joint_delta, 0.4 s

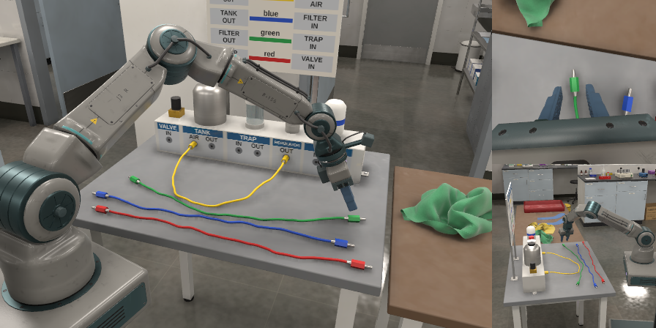R joints -4 60 -53 85 52 37 -1, 630 -348 902, 21 -36 -91, -87 -50 0, 36. Torso joints 530. Base. Camera -237 -601 1450, 75 48 -46, 54 -84 1

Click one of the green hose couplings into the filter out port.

R519528520483511482502500 B500500500
